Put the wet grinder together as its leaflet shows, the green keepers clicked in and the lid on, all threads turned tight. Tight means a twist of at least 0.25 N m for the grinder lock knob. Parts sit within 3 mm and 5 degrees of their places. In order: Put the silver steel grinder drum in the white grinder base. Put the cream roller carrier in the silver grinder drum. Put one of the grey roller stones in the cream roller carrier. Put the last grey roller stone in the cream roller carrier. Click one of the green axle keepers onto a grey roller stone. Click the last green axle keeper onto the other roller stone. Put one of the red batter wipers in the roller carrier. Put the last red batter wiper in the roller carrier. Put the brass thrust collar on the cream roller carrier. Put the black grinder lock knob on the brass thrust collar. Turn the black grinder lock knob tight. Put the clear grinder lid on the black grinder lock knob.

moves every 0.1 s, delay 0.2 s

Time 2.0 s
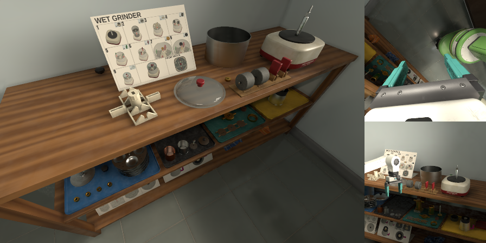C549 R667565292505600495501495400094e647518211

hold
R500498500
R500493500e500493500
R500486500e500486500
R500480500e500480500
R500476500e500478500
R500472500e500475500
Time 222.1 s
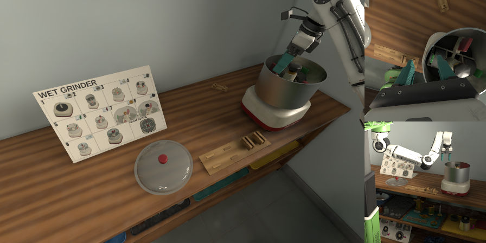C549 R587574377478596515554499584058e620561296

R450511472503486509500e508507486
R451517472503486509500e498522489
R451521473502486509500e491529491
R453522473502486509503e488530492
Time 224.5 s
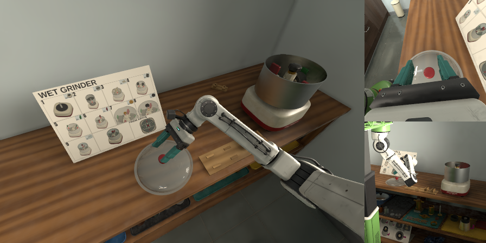C549 R480620313430557458448500585061e584603282

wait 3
R500504501
R500509502
R500517502e499501499
R500523502
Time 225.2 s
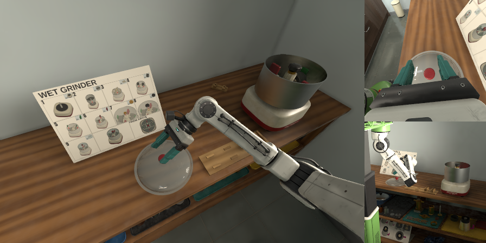C549 R479622313430557458448500586061e584603282

R500524502
R500521501
R501515501
R500509500
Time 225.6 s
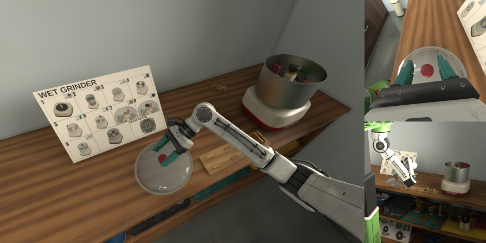C549 R479631314430557458448500586061e583605280

R500504499
hold
hold
R500499500500499500460
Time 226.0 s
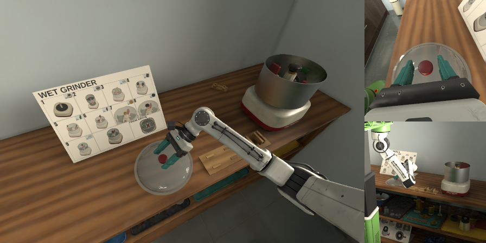C549 R479634314430557458448500586061e583605279

R500499500500499500460
R500500500500500500460
R500500500
R500500500500500500460
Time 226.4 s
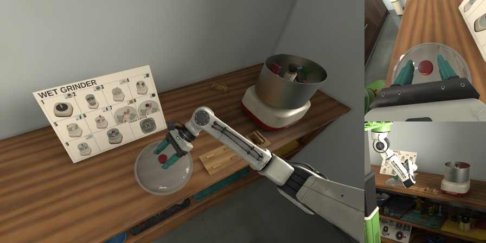C549 R479634314430557457448500585061e582605280

R500499500500500500460
R500499500500500500460
hold
hold
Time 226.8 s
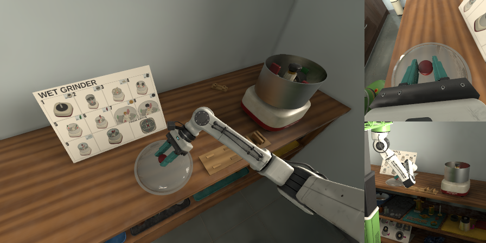C549 R479634314430557457448500585035e582605280

hold
R500494500
R501487500500501500500
R504476503500503500500
R509466506500506500500e511495501
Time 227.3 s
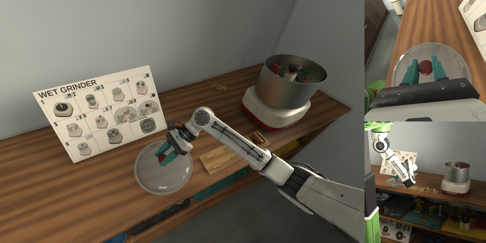C549 R479633314430557458448500585035e583605280

R518461512500508500500e517494499
R527462517500510501500e520494497
R534466522499511501500
R539468524499511500500
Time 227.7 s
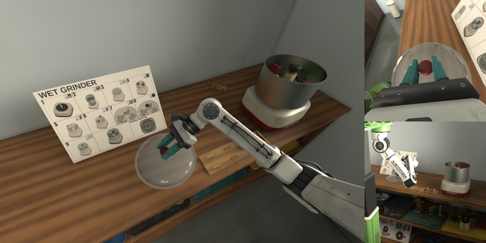C549 R485619318426558465456500590035e589603279

R540468525500511500500
R540468525500511500500
R540469525500511500500e523487499
R541469525500511500500e524485500
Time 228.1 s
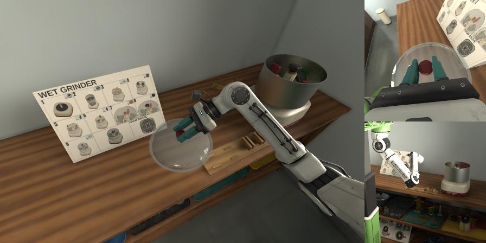C549 R501605328421557477472500596035e598600277

R541469525500511500500e522485500
R540469525500511500500e521485500
R540468525500511500500e521483501
R541468525500512500500e521482501
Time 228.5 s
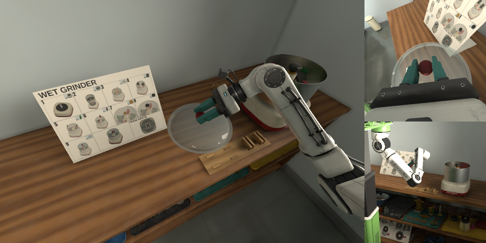C549 R518592339419558490488500599035e607593278

R541468525500512500500e520482502
R541469525500511500500e519481502
R541469525500511500500e518479503
R541469525500511500500e518478502
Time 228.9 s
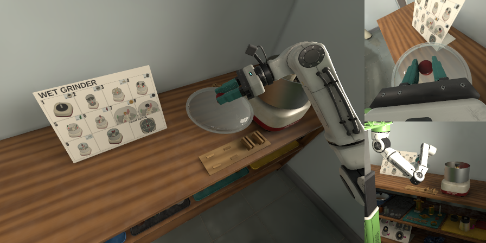C549 R535579349418558504505500600035e616585279

R541470525500511500500e516479502
R543473525500512500500e515480502
R545480526500512500500e513483500
R547487528501511500500e511485499
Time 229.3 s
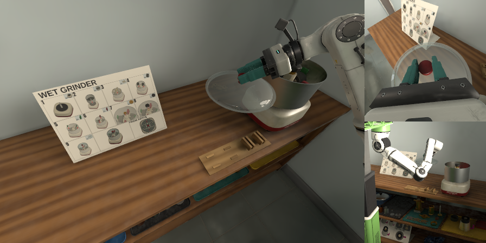C549 R552567360420558517521500598035e623576280

R548492529501511500500e509486500
R549496529500512500500e508487501
R550497529500512500500e507487502
R550497529500512500500e506485504
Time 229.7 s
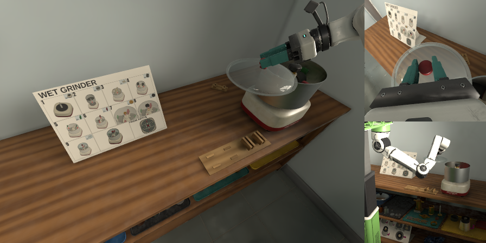C549 R572562372424557530536500593035e627570280

R550497529500511500500e505484505
R550498529500511500500e504483507
R550498529500512499500e503482509
R548497527500512499500e502481511
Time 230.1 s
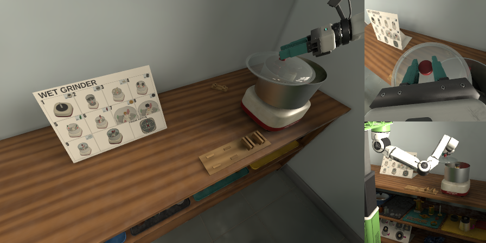C549 R593561384429557542551501586035e629563283

R539497522500509500500e500484509
R529498517501507500500e500487508
R516499510
R507499504500502499500
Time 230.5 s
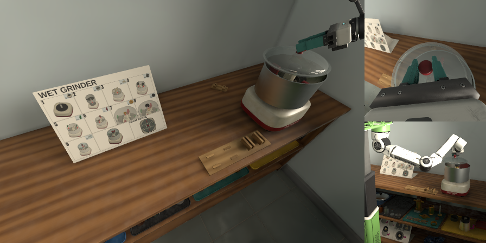C549 R611560394436557551563501578035e629556287

hold
R500500500
hold
hold
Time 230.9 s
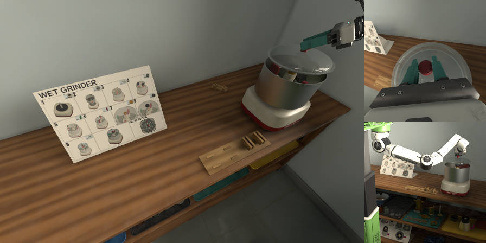C549 R615560396438558553565500576035e629555287

R500499500
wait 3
R500501499
R500504499
R500509499
R501512498501500500500
R501514498
